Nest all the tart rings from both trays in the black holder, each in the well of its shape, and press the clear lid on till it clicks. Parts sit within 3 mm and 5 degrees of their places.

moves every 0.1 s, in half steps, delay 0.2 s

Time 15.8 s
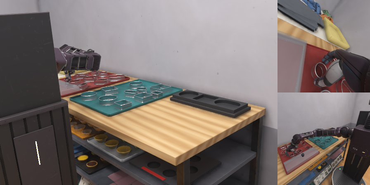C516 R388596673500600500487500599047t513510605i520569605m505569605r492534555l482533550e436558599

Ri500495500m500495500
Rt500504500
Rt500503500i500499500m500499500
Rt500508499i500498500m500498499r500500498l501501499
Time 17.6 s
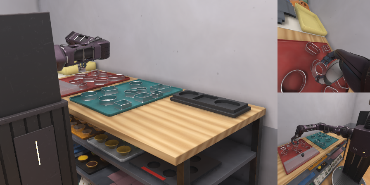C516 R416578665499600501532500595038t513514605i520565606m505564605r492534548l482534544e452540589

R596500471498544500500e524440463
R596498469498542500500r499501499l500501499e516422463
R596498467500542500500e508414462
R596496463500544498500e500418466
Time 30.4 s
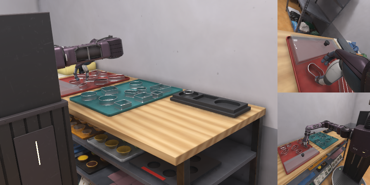C516 R416591635500600500405500531043t513512605i520567605m505568605r492534556l482533550e466540571

R498522500
hold
R498500498
hold
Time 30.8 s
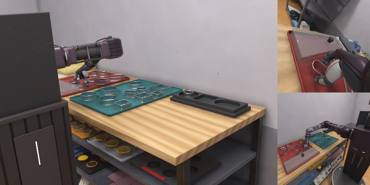C516 R416596636500600500405500531043t513512605i520567605m505568605r492534556l482533550e465540571

hold
Rt500505500i500495500m500490500
hold
Ri500495500m500495500
Rt500505500i500494500m500496500
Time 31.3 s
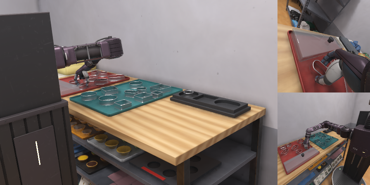C516 R416596635500600500405500531035t513515605i520564606m505561606r492534556l482533550e465540571

Rt500501500i500499500m500498500
Rt500505499i500498500m500496499r500500499l500500499
Rt500510498i499497499m500494498r500500497l500500498
Rt500512498i499495499l501500498
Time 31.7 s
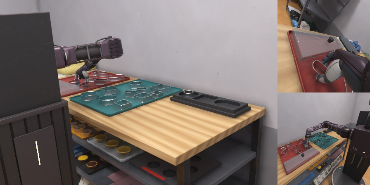C516 R416596635500600500405500531031t513516605i520560606m505559606r492534556l482533550e465540571

R498486500t500513497i499494498m500492497l501500498
R498460500i500494499r500500498l501501498
R506432498500504500500r500500498
R520410497500512500500r500500498l500500498
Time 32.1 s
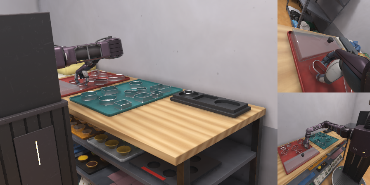C516 R416591636500600500405500531029t513518604i520559605m506558605r492534553l483534547e465540571

R540416496500522500500
R556446495500532500500r500500498l500500498
R568480494500540500500
R574496494500542500500e519494453
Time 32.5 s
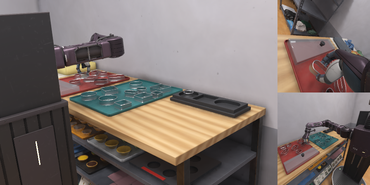C516 R425578635500600500411500546029t513518604i520559605m506558605r492534550l482534545e468537565

R574500494500542500500r500501498l500501498e516496455
R574500496500542498500e514496455
R572500496500544498500e512492457
R572500494500544498500e508486462
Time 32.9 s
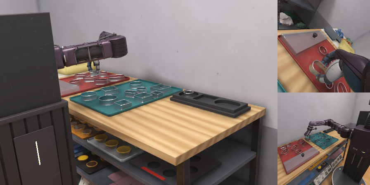C516 R438578634500600500426500567029t513518604i520559605m506558605r492534549l482535543e472536556

R574498494500542500500t501513498m499492498r500501499
R574498494500542500500
R572498496500542500500
R572500496500542498500
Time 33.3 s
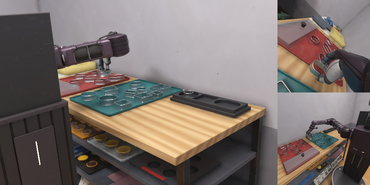C516 R454578633499600500451500587029t513517605i520559605m505558606r492535547l482535543e473533548

R572498496500542498500
R574498496500544498500
R572500496500542500500
R572500494500542500500
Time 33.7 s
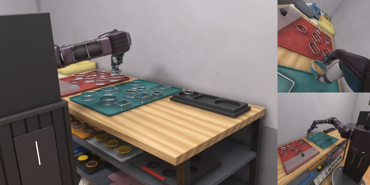C516 R467578632500600500475500597029t513517605i520559605m505558606r492535547l482535543e473530544

R572498496500542500500
R572498496500544498500
R572500496500542498500
R572500494500542498500
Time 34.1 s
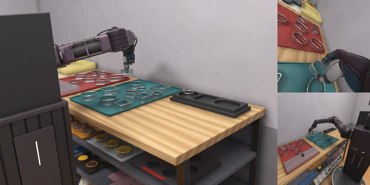C516 R482578632499600500503500600029t513517605i520559605m505558606r492535547l482535543e473527543

R572498496500542498500
R570500496500542498500
R564510497500538498500
R550524497500530500500
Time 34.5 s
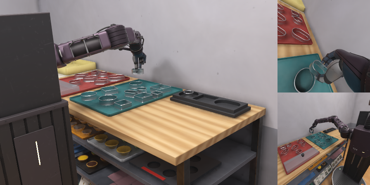C516 R497578631500600500531500595029t513517605i520559605m505558606r492535547l482535543e472525544

R530528498500520500500
R512518499
R500506500
R496500500500500498500
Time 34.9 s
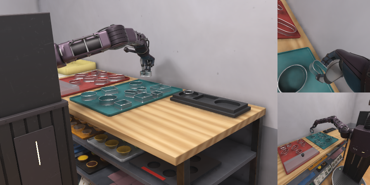C516 R504583630499600500545500589029t513517605i520559605m505558606r492535547l482535543e472526547

hold
hold
hold
hold
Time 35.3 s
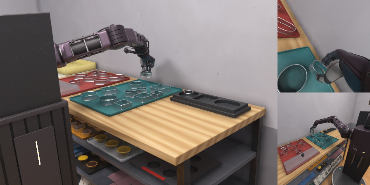C516 R504583630500600500545500589029t513517605i520559605m505558606r492535547l482535543e472526547

hold
R496498502
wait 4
B493500494
B482500481
B468500467
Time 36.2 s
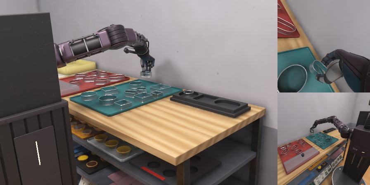C516 R505583630500600500545500589029t513517605i520559605m505558606r492535547l482535543e473526546

B456500454
B445501444
B439502437
B436502434
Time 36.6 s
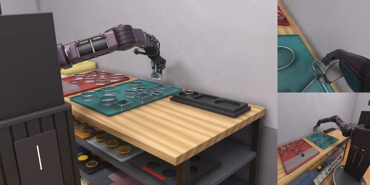C516 R531583602500600500556500583029t513517605i520559605m505558606r492535547l482535543e489525522

B437502434
B439502437
B447501445
B457500456
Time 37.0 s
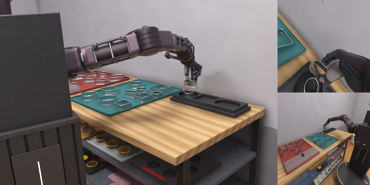C516 R564583551500600500570500572029t513517605i520559605m505558606r492535547l482535543e508525481

B469500468
B483500482
hold
hold
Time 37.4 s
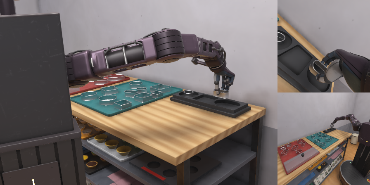C516 R577583523500600500576500565029t513517605i520559605m505558606r492535547l482535543e515525459

hold
hold
hold
R508512508
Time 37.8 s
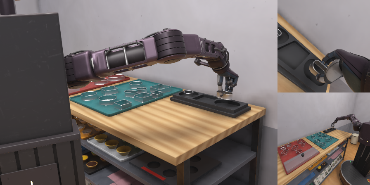C516 R578583523500600500577500564029t513517605i520559605m505558606r492535547l482535543e515525458

R515528519500498502500
R515538519
R507536510
R500524502
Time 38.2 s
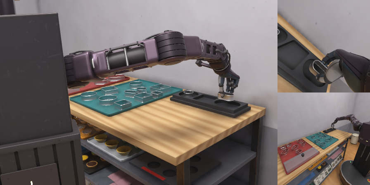C516 R580587525499600500576501565029t513517605i520559605m505558606r492535547l482535543e517530462

R498512500
hold
hold
hold
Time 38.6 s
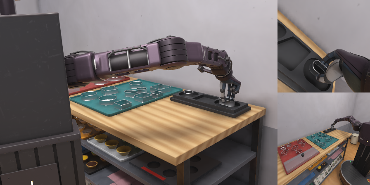C516 R581591525499600500576501565029t513517605i520559605m505558606r492535547l482535543e517531463

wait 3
R496498498
hold
hold
Rt500513497i499495499r499501499
R498500502
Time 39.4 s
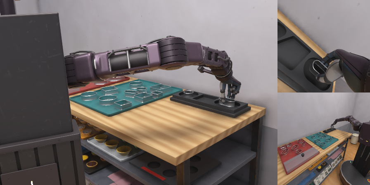C516 R581591524499600500576501565029t513517605i520559605m505558606r492536547l482535543e517531463

hold
R498502498500496498500
R498506496498494496500
R498508496
hold
R496502502
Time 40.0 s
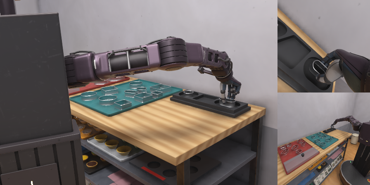C516 R581592524501600499574500567029t513518605i519559605m505558606r491536547l482535543e517532462

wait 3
R498500500t500506499i500498500m500496499
Rt501500500i500499500m500499500
Rt500498500i500502500m500502500
R496494502t500496500i500504500m500504500
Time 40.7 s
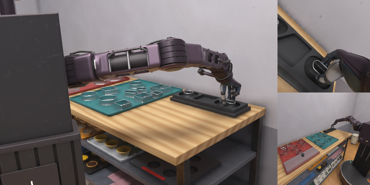C516 R581593523501600499574500567031t513516605i520560606m505559606r491536547l482535543e517532462

R496474502t499491500i500511500m500513500r500500501l500500501
R490450505500498500500t499491500r501497503l501498502
R465438520t500494500m500508500r500499504l500498504
R438444539500496500500t500499500r500498504l500499503
R415464558500494500500r500500505l500500502
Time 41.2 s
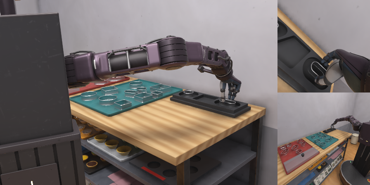C516 R580587524501600499574500567049t512508605i520569606m505570606r492535549l482534544e516528461

R404484565500494500500l500501503
R398498567500494502500r500500503
R396500567500494502500r500500502
R394500566502494502500l500500501
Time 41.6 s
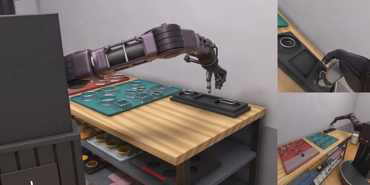C516 R564581535501600499572500570050t513508605i520570606m505571606r492534554l482533548e514519462

R396498567502494500500
R396500569500492500500l501499501
R398500567500492502500
R396500567500494502500
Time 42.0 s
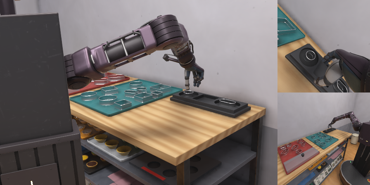C516 R542581549501600500568500573050t513508605i520570606m505571606r492534555l482533549e514515468

R396500567500494502500
R396500569500494500500
R396500569502494500500
R398500567502494500500
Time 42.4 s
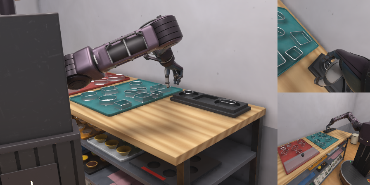C516 R525581560500600499566500576050t513508605i520570606m505571606r492534555l482533550e515518479

R398500565500492500500
R398498567500492500500
R403500563500494500500
R427500546500496502500e489564565
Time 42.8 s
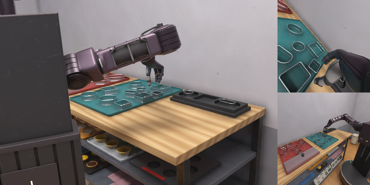C516 R503581575500600500562500579050t513508605i520570606m505571606r492534555l482533550e516529494

R457502526e490534538
R475500515502498500500e491512522
R479500511
R479500513
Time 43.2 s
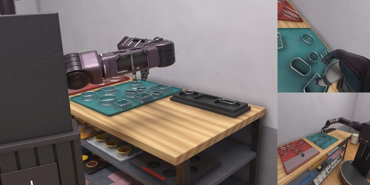C516 R493581582500600500560500580050t513508605i520570606m505571606r492534555l482533550e514538504

R479500513500498500500
R477500513
R475504513e497510510
R477504513e497520510
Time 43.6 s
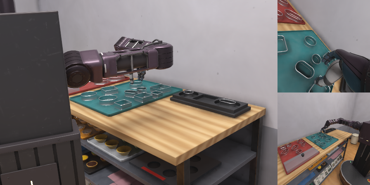C516 R490581584500600500559500580050t513508605i520570606m505571606r492534555l482533550e512539507

R477510515e495526514
R475520517498500498500e489524521
R473526515
R479514511498500498500e460352530
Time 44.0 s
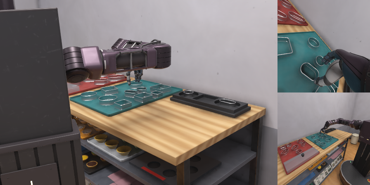C516 R486584586499600501559500581050t513508605i520570606m505571606r492534555l482533550e511542510

R490502505e467344520
Re471352510
Re472356508
R498504500e472356506
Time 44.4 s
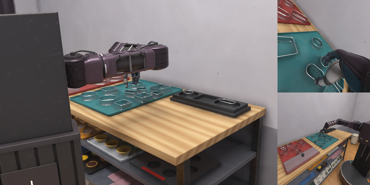C516 R483587588500600500559500581050t513508605i520570606m505571606r492534555l482533550e510542513

Re472356508
Re472356508
Re472356508
Re472356508
R498498500500500500500
hold
R498500498
R500516496
R500534496500498498500
R500544498
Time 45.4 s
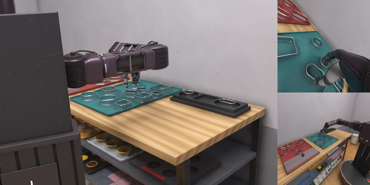C516 R483588587500600500559500581050t513508605i520570606m505571606r492534555l482533550e510542512

R498538498
R498524498
hold
hold
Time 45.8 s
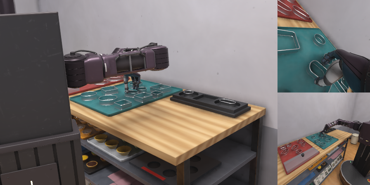C516 R484595587501600500558500582050t513508605i520570606m505571606r492534555l482533550e510543513

Rm500500499
hold
hold
hold
R500500498
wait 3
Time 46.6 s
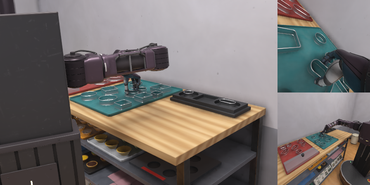C516 R484595587501600500558500582050t513508605i520570606m505571605r492534555l482533550e510543512

Rt500510500i500490500m500490501
Rt500504500i500498500m500498500
Rt500508499i500496499m500496499r500500498l500500498
Rt501513498i500494499m500494498
R498496500r500500497
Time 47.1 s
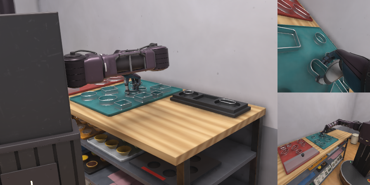C516 R484595587501600500558500582039t513515605i520566605m505566605r492534555l482533549e510543512

R498490498l501500498
R498488498t500511498i499493499m500494499r500500498
Rr500500498l501500498
R500496500r500500498l500500498
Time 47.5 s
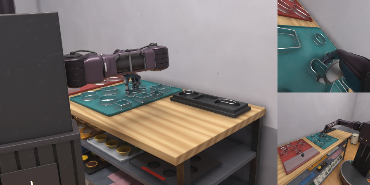C516 R484594587501600500558500582036t513516605i520564605m505564605r492534552l483533547e510543512

Ri500494499r500500498
hold
Rt501512498r500500498l500501498
R498490498e500492498
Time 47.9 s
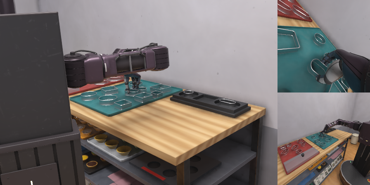C516 R484594587501600500558500582036t512516605i520564605m505564605r492534550l482533545e510543512

R498476498e500476498
R498458500r500501499l500501499e500460498
R498444500e500452498
R498440500e500450498
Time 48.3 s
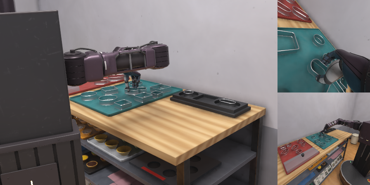C516 R484588587501600500558500582036t512516605i520564605m505564605r492534548l482534543e510539512

R498442498e502450498
R498448498t502512498r499501499e502450498
R498450498e500450498
R498458500e500452498
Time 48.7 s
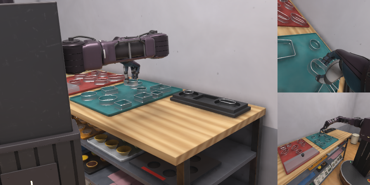C516 R484579587501600500558500582036t513516605i520564605m505564605r492535548l482535543e510529512

R498474500e500464500
hold
hold
hold
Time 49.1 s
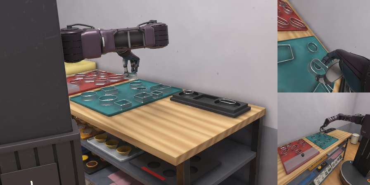C516 R484573587501600500558500582036t513516605i520564605m505564605r491535547l482535543e510522512

hold
hold
R521498483
R546500468500502500500
R573502450500506500500
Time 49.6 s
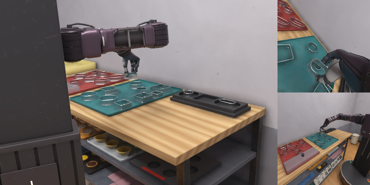C516 R485573586501600500558500582036t513516605i520564605m505564605r491535547l482535543e510522511

R585504440500508500500
R592504435500508500500
R594502435500506500500e523508405
R596502435500506500500e517514409
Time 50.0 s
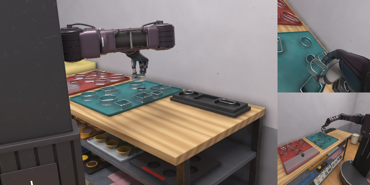C516 R499574577501600500561500579036t513516605i520564605m505564605r491535547l482535543e516523496

R596504435500508500500e513510409
R596504433500508500500e506506416
R598504433498508500500e502504422
R596502435500508500500
